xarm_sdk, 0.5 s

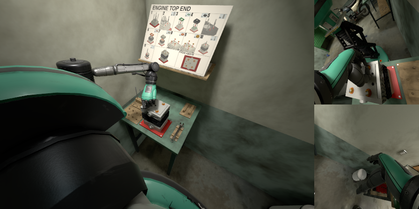R 377 -441 493, 0 0 -100, 100 0 0, 96, tips 15 -12 123, 21 106 124, 4 106 125, -13 107 122, -28 104 102. L 337 394 189, 0 -1 -100, 86 52 0, 3, tips 18 -33 106, 18 -58 108, 7 -45 63, -10 -42 56, -22 -42 51. Base. Head 43 45. Camera 63 54 641, 51 48 -71, 68 -73 -1
right.set_servo_cartesian([377.3, -440.8, 492.8, 180.0, 0.0, 90.0])
right.set_gripper_position(850)
right.move_thumb(14.9, -12.0, 123.1)
right.move_index(21.1, 105.6, 124.2)
right.move_middle(3.9, 106.3, 125.3)
right.move_ring(-12.6, 106.7, 121.6)
right.move_little(-28.2, 104.4, 102.2)
left.set_servo_cartesian([337.2, 393.6, 188.6, -179.8, 0.8, 121.1])
left.set_gripper_position(27)
left.move_thumb(17.7, -33.3, 106.4)
left.move_index(18.3, -58.0, 107.9)
left.move_middle(6.7, -44.7, 63.0)
left.move_ring(-10.0, -42.0, 56.1)
left.move_little(-21.8, -41.7, 51.2)
base.move(0.0, 0.0, 0.0)
head.move(43.0, 44.9)

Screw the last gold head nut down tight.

right.set_servo_cartesian([378.0, -439.8, 493.0, 180.0, 0.0, 90.0])
left.set_servo_cartesian([338.2, 394.2, 186.3, -179.9, 0.6, 119.2])
left.set_gripper_position(0)
left.move_thumb(18.2, -34.7, 105.9)
left.move_index(18.8, -55.5, 107.4)
left.move_middle(6.7, -44.7, 62.9)
left.move_ring(-10.5, -41.5, 56.6)
left.move_little(-21.4, -41.7, 51.0)
base.move(0.0, -0.1, 0.0)
